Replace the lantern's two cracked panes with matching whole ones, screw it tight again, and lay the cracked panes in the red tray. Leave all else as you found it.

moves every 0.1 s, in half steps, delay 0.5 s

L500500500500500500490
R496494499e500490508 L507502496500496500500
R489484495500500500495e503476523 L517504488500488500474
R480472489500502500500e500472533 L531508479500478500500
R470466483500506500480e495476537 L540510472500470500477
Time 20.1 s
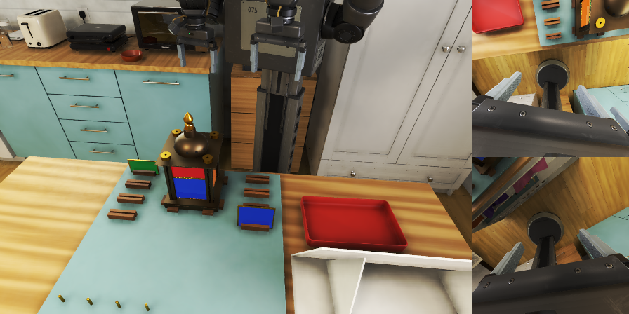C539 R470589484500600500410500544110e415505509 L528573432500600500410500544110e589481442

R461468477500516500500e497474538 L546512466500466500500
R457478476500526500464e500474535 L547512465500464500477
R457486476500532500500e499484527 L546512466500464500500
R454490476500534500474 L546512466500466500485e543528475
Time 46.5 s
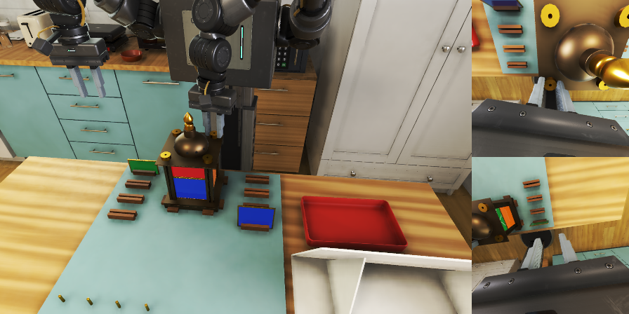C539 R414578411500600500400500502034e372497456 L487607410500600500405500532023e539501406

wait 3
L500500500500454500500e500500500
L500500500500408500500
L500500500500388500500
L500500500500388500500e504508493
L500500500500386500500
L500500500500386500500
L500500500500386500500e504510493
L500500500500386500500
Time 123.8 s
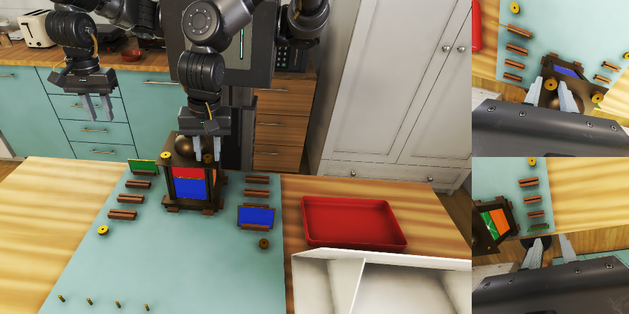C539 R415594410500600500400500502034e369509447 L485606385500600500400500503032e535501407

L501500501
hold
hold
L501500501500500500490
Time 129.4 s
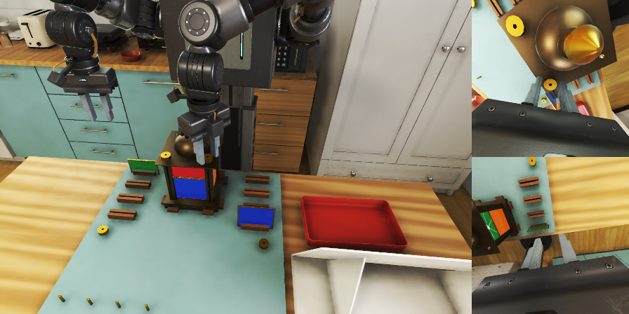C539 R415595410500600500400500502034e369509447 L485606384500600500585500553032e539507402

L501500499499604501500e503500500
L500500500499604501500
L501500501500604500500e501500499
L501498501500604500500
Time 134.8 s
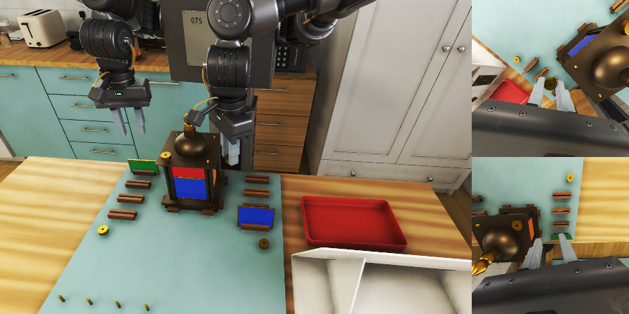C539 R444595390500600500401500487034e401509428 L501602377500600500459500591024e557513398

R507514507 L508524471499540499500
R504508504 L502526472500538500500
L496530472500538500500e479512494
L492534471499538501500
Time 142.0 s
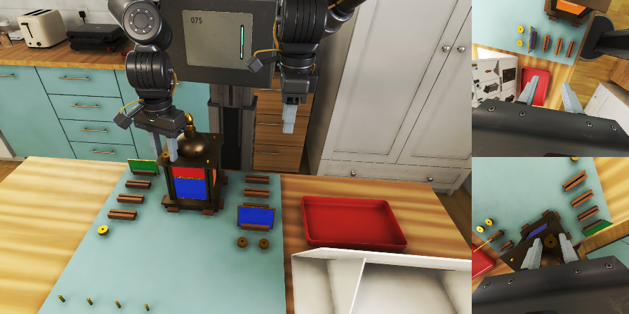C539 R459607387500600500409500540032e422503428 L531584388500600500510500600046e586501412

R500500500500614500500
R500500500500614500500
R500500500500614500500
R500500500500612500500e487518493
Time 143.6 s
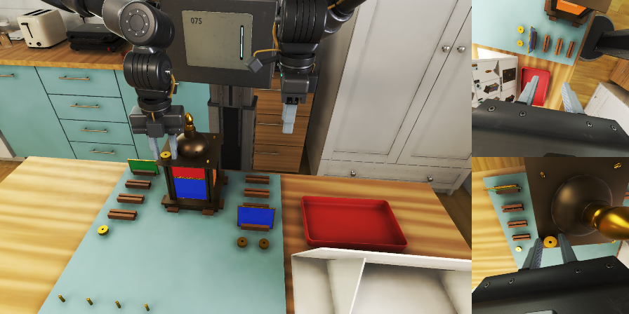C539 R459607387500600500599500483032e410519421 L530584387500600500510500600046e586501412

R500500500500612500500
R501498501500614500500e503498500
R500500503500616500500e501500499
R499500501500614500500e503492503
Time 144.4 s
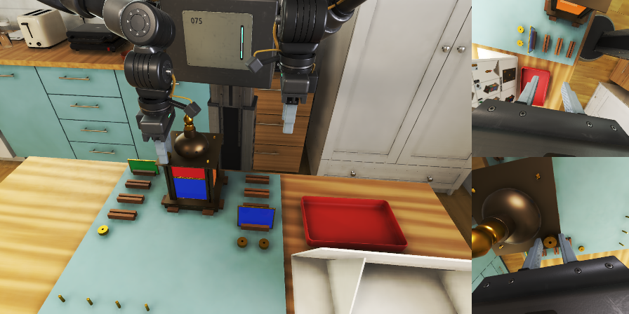C539 R459607387500600500476500403032e410519421 L530584387500600500510500600046e586501412

R500500500500568500500
hold
R500500500500504500500
R500500500500500500483
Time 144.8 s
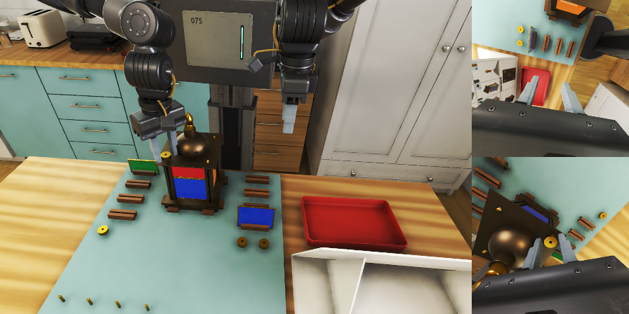C539 R459607387500600500412500452032e410519421 L530584387500600500510500600046e586501412

hold
hold
hold
hold
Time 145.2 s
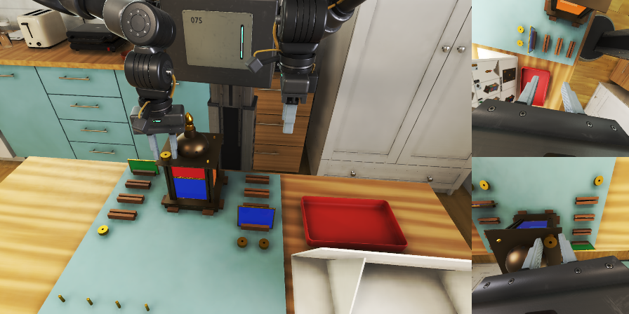C539 R459607387500600500400500490032e410520420 L531584387500600500510500600046e586501412

hold
R501500501500454500500e503486506
R501500501500408500500
R499500501500388500500
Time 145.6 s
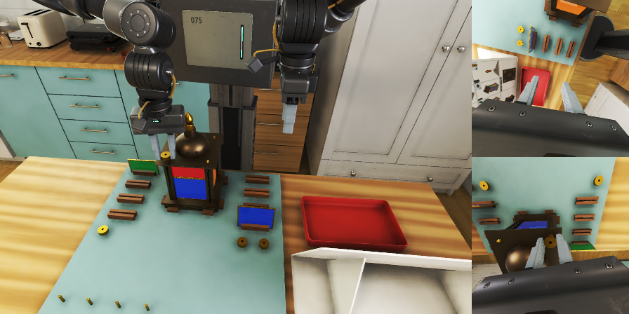C539 R459607387500600500400500490023e410520420 L531584387500600500510500600046e586501412

R499500501500388500500e509476511
R499500501500386500500
R499500501500386500500
R499500501500388500500e516476509
R500500500500388500490
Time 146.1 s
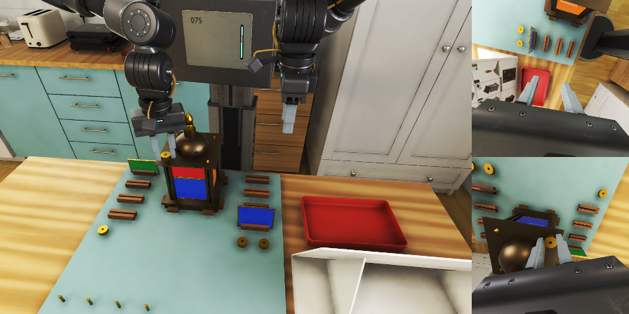C539 R459607387500600500413500451023e411517421 L530584388500600500510500600046e586501412

R500498500500388500500
R500498500500386500500
R500498500499386501500e522474512
R500498500499386501500
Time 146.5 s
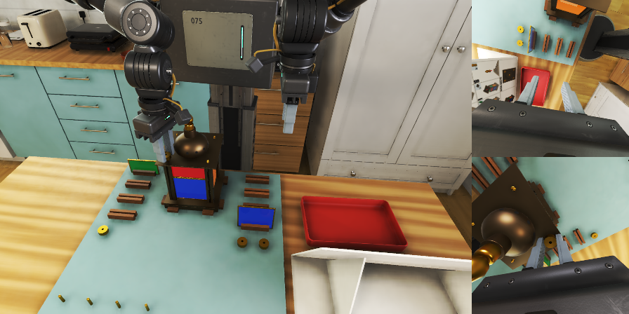C539 R459607387500600500487500401022e413512423 L530584387500600500510500600046e586501412

R500498500500388500500e511488505
R500498500500386500500
R500498500500386500500e503498500
R500498500500386500500
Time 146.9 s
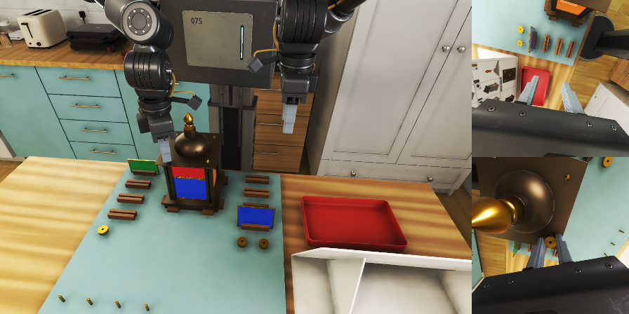C539 R459607387500600500564500423022e417508425 L530584387500600500510500600046e586501412

R500498500500386500500e499502499
R500498500500386500500
R500498500500386500500e497502500
R500498500500386500500e496504499
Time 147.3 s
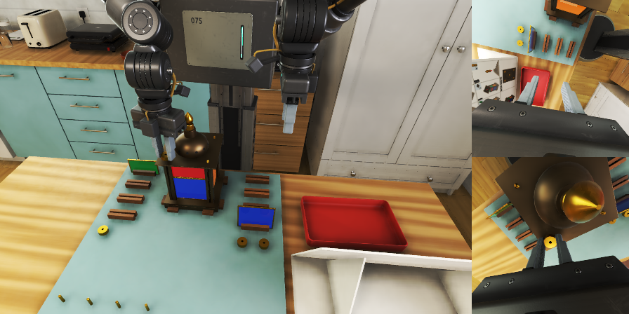C539 R459607387500600500600500493022e419506426 L530584387500600500510500600046e586501412

R500498500500386500500
R500498500500386500500e500498500
R500498500500388500500
R500498500500388500500e496504499
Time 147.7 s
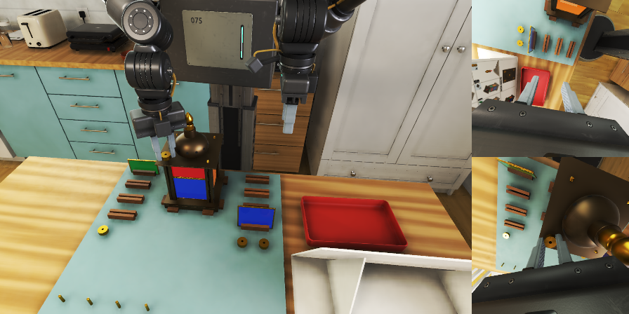C539 R459607387500600500579500561022e419506426 L530584387500600500510500600046e586501412

R500498500500388500500
R500498500500386500500e497502500
R500498500500386500500
R500498500500394500514
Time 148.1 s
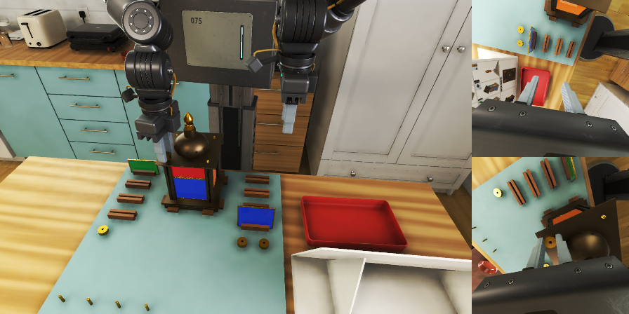C539 R459607387500600500509500600022e419505426 L531584387500600500510500600046e586501412

R500500500500432500510
hold
R500500500500496500500
R499500501500508500500
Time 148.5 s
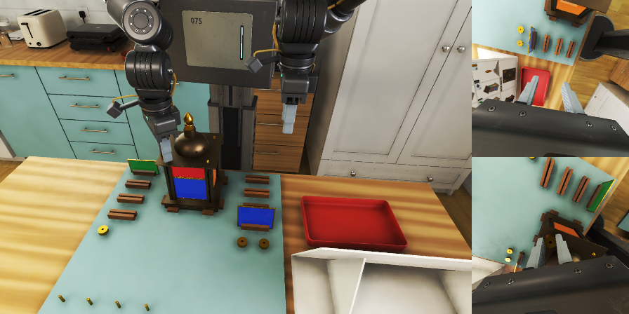C539 R459607387500600500434500575022e419505427 L531584387500600500510500600046e586501412

R499500501500546500500
R501500501500588500500
R500500500500608500500
R500500500500612500500
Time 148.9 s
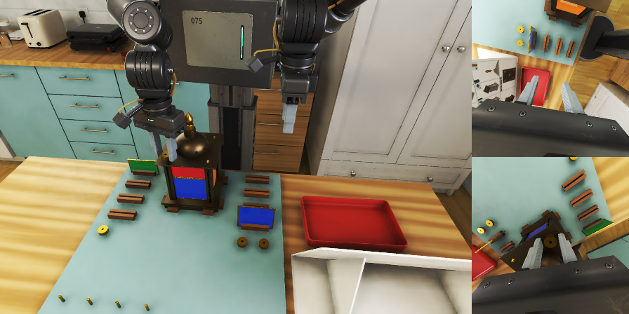C539 R459607387500600500410500543032e420504427 L531584388500600500510500600046e586501412

R500500500500614500500
R500500500500612500500
R500500500500614500500
R500500500500612500500
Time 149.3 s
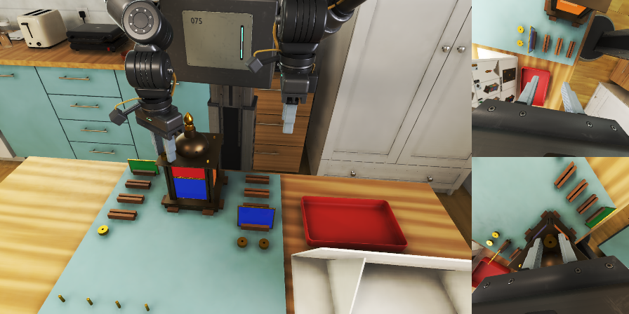C539 R459607387500600500435500576032e418507426 L531584388500600500510500600046e586501412

R500500500500614500500e488518492
R499500501500614500500
R500498500500614500500
R501500501500614500500
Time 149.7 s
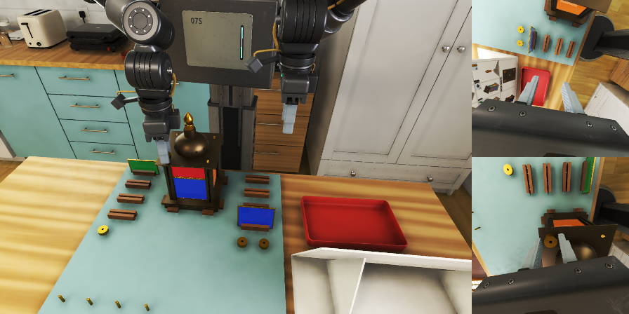C539 R459607387500600500511500599032e414512423 L531584387500600500510500600046e586501412

R501500501500614500500
R500500500499614501500e501504499
R500500500500614500500e501496501
R500500503500614500500e503492503
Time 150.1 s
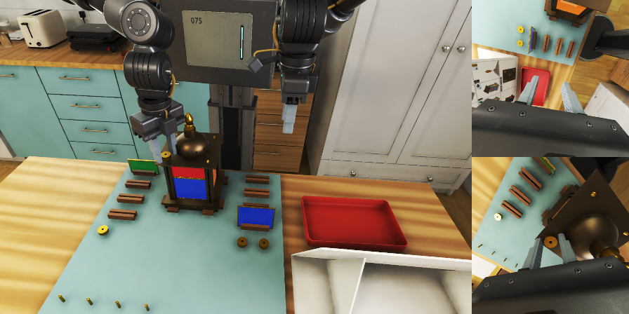C539 R459607387500600500580500560032e411517421 L531584387500600500510500600046e586501412

R499500501500614500500
R500500500500612500500e503498500
R500500500500614500500e501496501
R500498500500614500500e503500500
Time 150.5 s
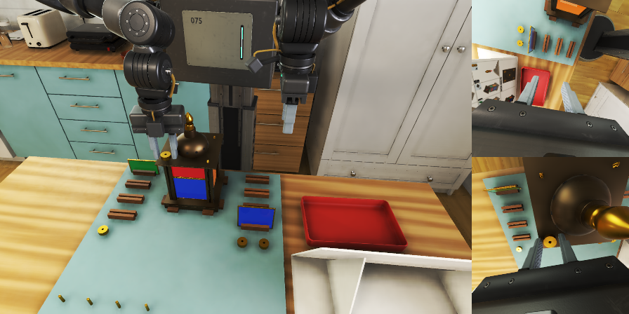C539 R459607387500600500596500471032e410519421 L530584387500600500510500600046e586501412

R500500500500614500500e500500500
R500500500500614500500e500500500
R499500501500614500500e501496501
R499500501500612500500
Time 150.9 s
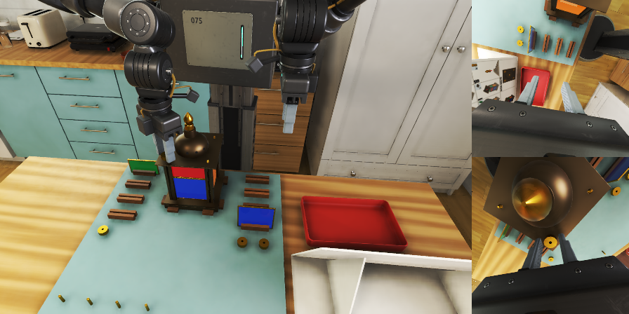C539 R459607387500600500554500416032e411518421 L530584387500600500510500600046e586501412

R500498500500614500500e501498501
R500500500501614499500e500500500
R500500500500612500500
R500500500500606500500
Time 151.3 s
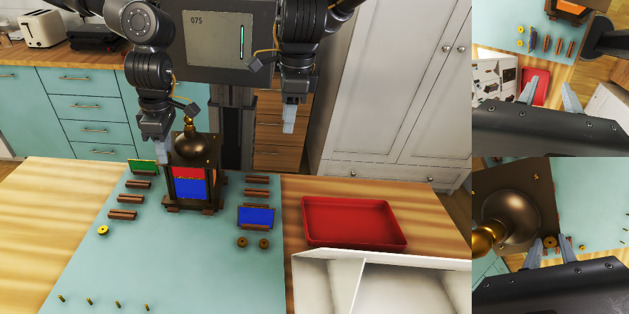C539 R459607387500600500474500403032e411519421 L531584388500600500510500600046e586501412

R500500500500568500500
hold
hold
R500500503500500500483
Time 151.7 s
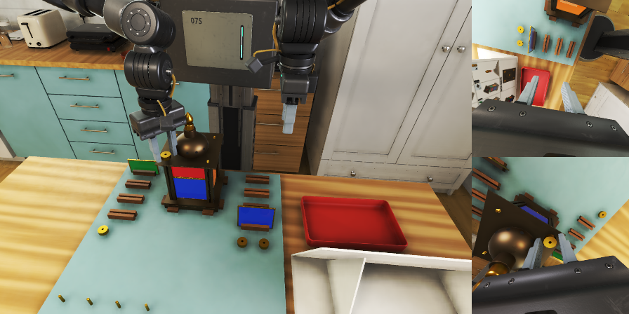C539 R459607387500600500407500463032e410520420 L531584388500600500510500600046e586501412

hold
R500500500
hold
hold
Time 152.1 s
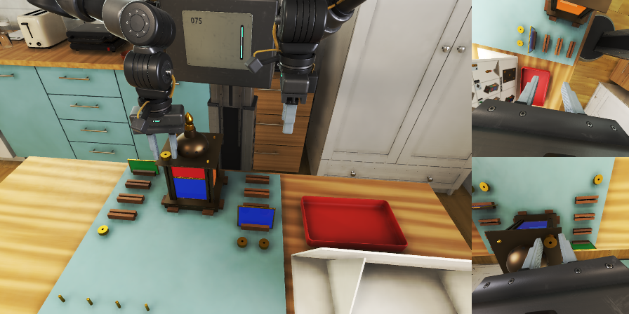C539 R459607387500600500400500492032e410522420 L530584387500600500510500600046e586501412

hold
R500500500500454500500e503486506
R500500500500408500500
R500500500500386500500
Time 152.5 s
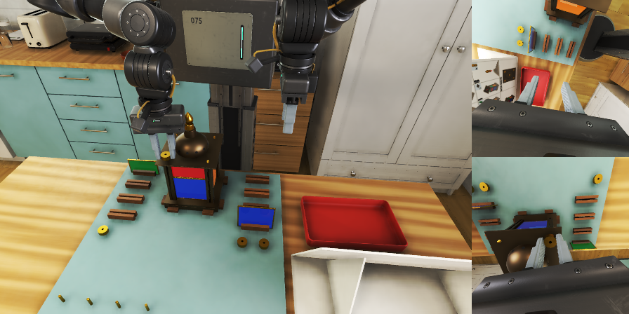C539 R459607387500600500400500492023e410522420 L530584388500600500510500600046e586501412

R500500500500388500500e509476508
R500500500500388500500
R500500500500388500500
R500500500500386500500e512476511
R500500500500386500500
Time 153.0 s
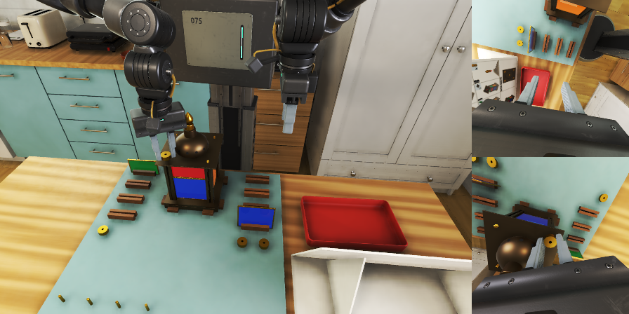C539 R459607387500600500418500443023e411519421 L531584388500600500510500600046e586501412

R500500500500386500500
R500500500500388500500e516476509
R500500500500386500500
R500500500500386500500
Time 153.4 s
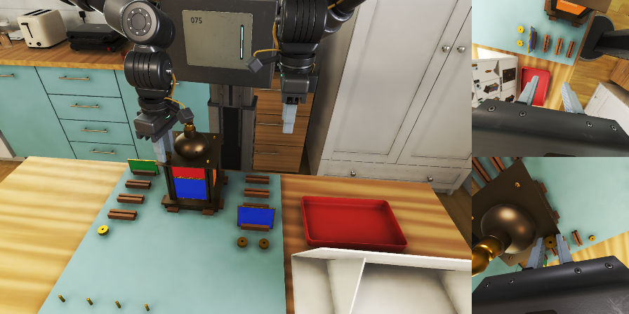C539 R459607387500600500485500401023e413514423 L530584388500600500510500600046e586501412

R500500500500388500500e519476512
R500500500500386500500e514484508
R500500500499384501500
R500500500500386500500e501498501
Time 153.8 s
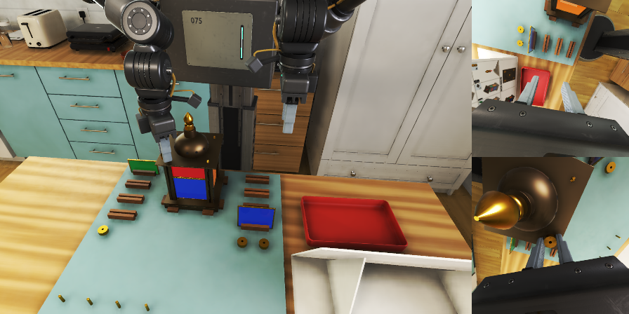C539 R459607387500600500562500422023e416509425 L530584388500600500510500600046e586501412

R500500500500386500500e500502500
R500500500500386500500e494506497
R500500500500386500500
R500500500500388500500e500500500
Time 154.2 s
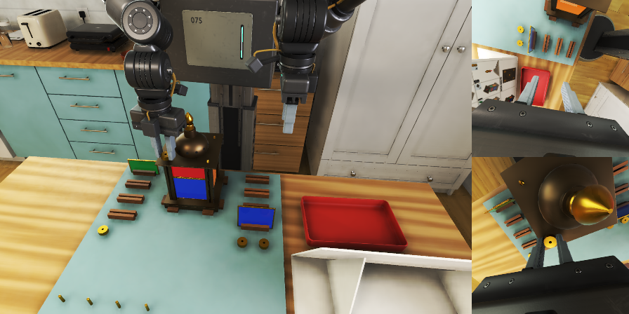C539 R459607387500600500600500492023e419505426 L531584388500600500510500600046e586501412

R500500500500386500500e500500500
R500500500500386500500e496502499
R500500500500386500500
R500500500500386500500e500500500
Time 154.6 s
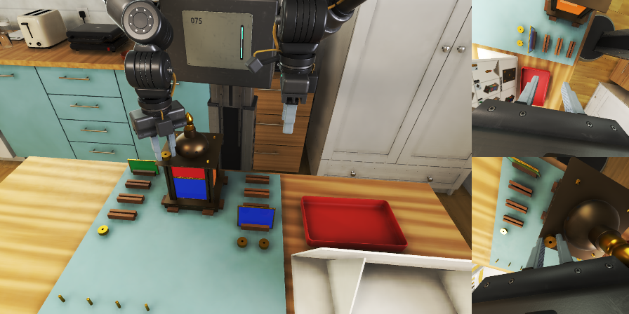C539 R459607387500600500574500567023e419506426 L530584387500600500510500600046e586501412

R500500500500386500500e496504499
R500500500500386500500e497502500
R500500500500386500500
R500500500500394500515
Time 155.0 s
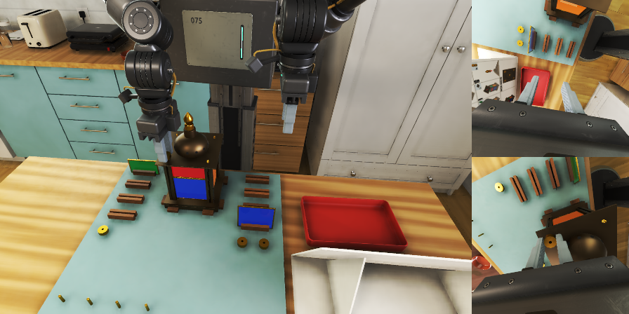C539 R459607387500600500501500600023e419505427 L530584387500600500510500600046e586501412

R500500500500430500509
hold
hold
R500500500500508500500
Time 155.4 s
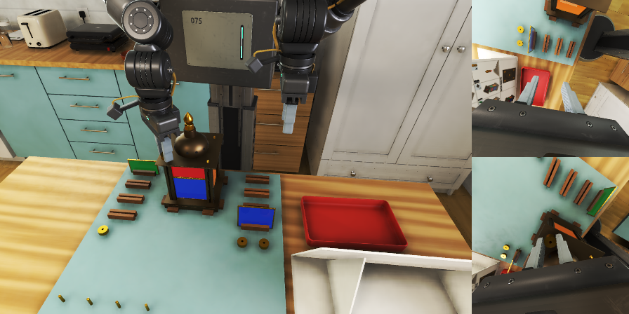C539 R459607387500600500428500569023e419505427 L530584388500600500510500600046e586501412

R500498500500546500500
R500498500500588500500
R500500500500608500500
R500502500500612500500
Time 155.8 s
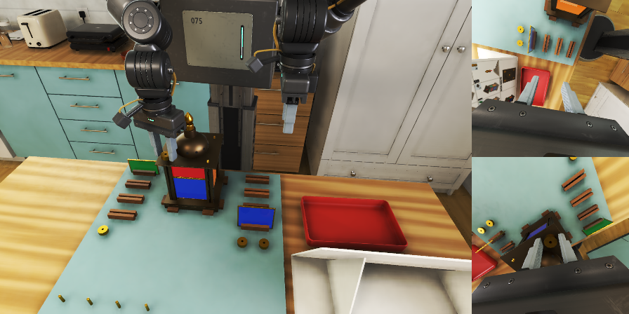C539 R459607387500600500410500544032e421504428 L531584387500600500510500600046e586501412

R499500501500614500500
R499500501500612500500
R500500500500612500500e487518490
R500500500500614500500
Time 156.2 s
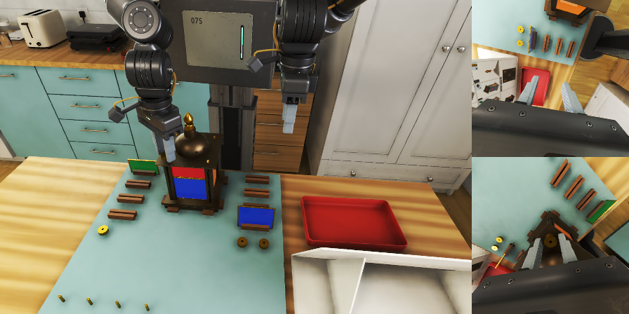C539 R459607387500600500443500582032e418506426 L531584388500600500510500600046e586501412

R500500500500614500500
R500500500500614500500
R500500500500614500500
R500500500500614500500
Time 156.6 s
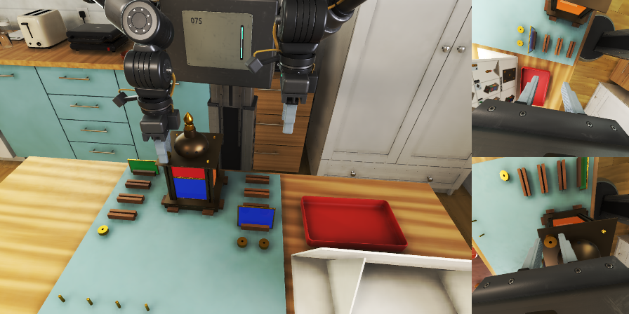C539 R459607387500600500522500598032e414511424 L530584387500600500510500600046e586501412

R500500503500614500500e496518493
R501500501500612500500e501504499
R500500500500612500500e503500500
R500500500500612500500
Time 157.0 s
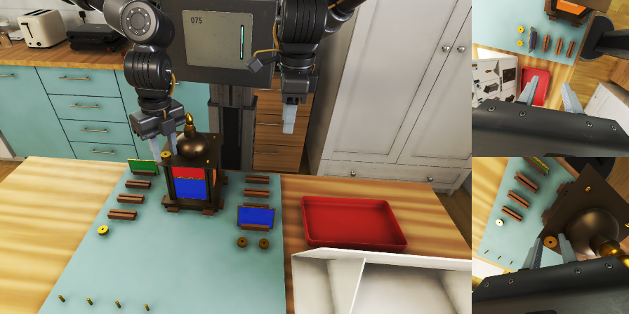C539 R459607387500600500587500550032e411516422 L531584387500600500510500600046e586501412

R500500500500612500500e501500499
R500500500500614500500
R499498501500614500500e504494501
R499500501500614500500
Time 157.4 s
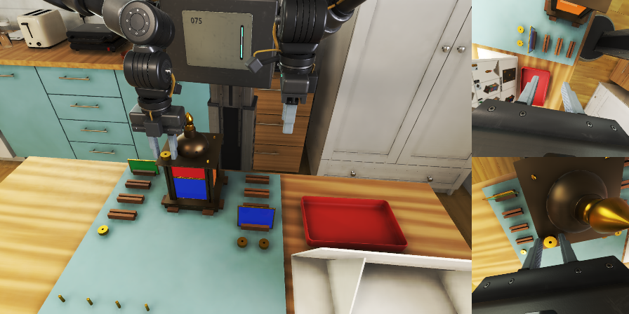C539 R459607387500600500596500470032e410518421 L531584387500600500510500600046e586501412

R500498500500612500500e503494503
R501500501500612500500e503500500
R500500500500614500500e504496501
R500500500501612499500e500500500
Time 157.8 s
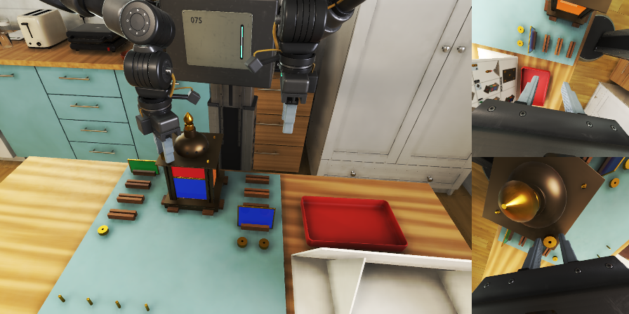C539 R459607387500600500543500410032e410519421 L530584387500600500510500600046e586501412

R500500500500614500500e499502499
R499500501500614500500e500500500
R500500500500614500500
R500498500500604500500
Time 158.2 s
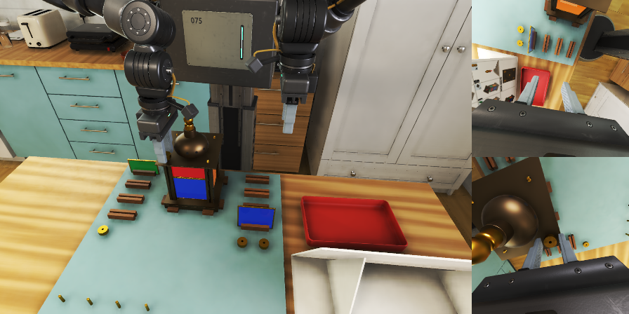C539 R459607387500600500464500407032e411519421 L531584388500600500510500600046e586501412

R500500500500568500500e496510496
hold
R499500501500504500500
R501500501500500500482
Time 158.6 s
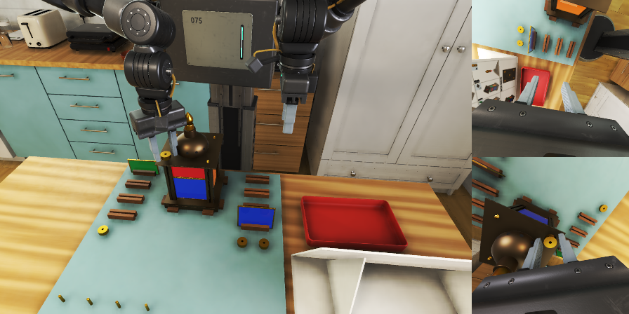C539 R459607387500600500407500463032e410519421 L531584388500600500510500600046e586501412

hold
R500500500
hold
hold
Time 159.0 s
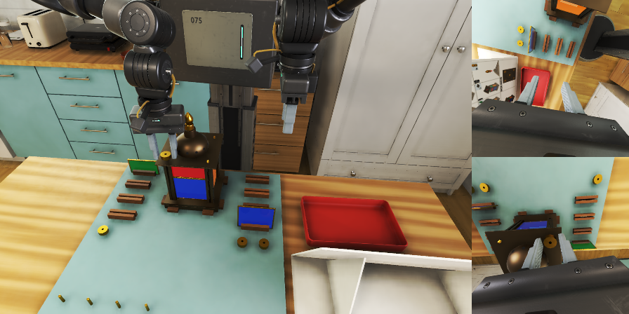C539 R459607387500600500400500493032e410520420 L530584387500600500510500600046e586501412

hold
R500500500500454500500
R500500500500408500500
R500500500500388500500e507476510
R500500500500388500500
R500500500500388500500
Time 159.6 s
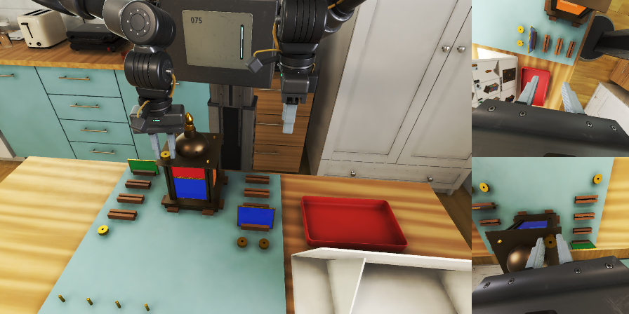C539 R459607387500600500400500493024e410520420 L531584387500600500510500600046e586501412

R500500500500386500500e513476510
R500500500500386500500
R500500500500386500500
R500500500500388500500e514476511
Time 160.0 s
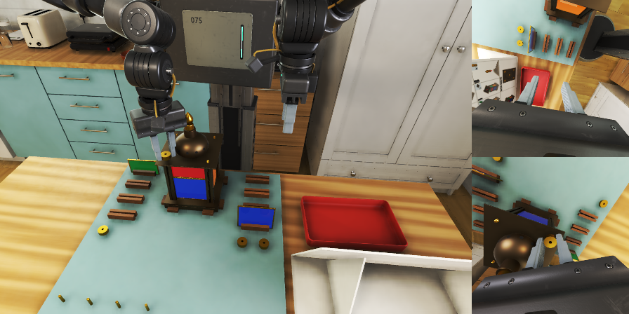C539 R459607387500600500430500429024e411517421 L531584388500600500510500600046e586501412

R500500500500388500500
R500500500500386500500
R500500500500386500500
R500500500500388500500e522476512
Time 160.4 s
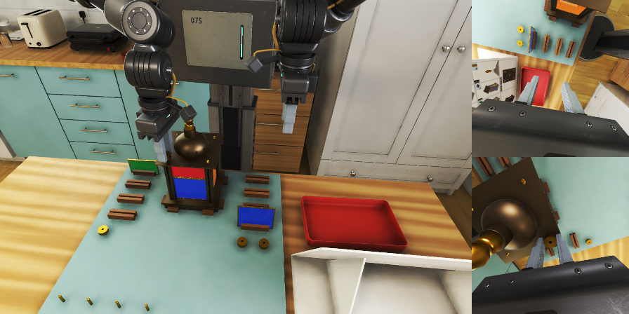C539 R459607387500600500495500400024e414512423 L530584388500600500510500600046e586501412

R500500500500386500500e514486508
R500500500500386500500e506496503
R500500500500388500500e499502499 L500500500
R500500500500386500500
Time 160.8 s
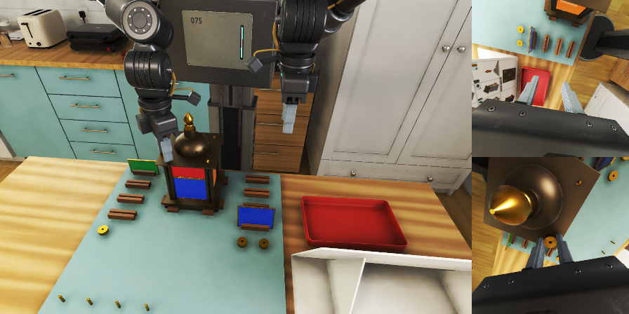C539 R459607387500600500570500428024e417507425 L531584388500600500510500600046e586501412

R500500500500386500500e501500499
R500500500499384501500e497504497
R500500500500386500500e499502499
R500500500500386500500e499504499
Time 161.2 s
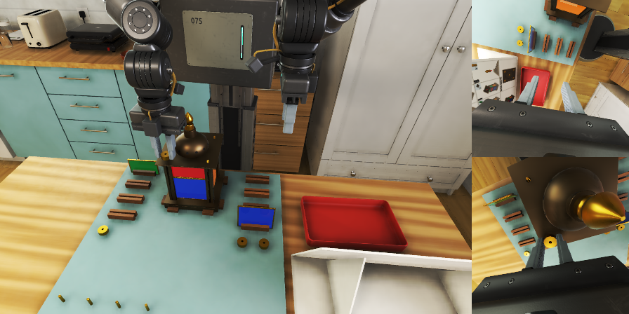C539 R459607387500600500600500502024e418505427 L531584388500600500510500600046e586501412

R500500500500386500500
R500500500500386500500e497500500
R500500500500388500500e499500499
R500500500500386500500e496502499
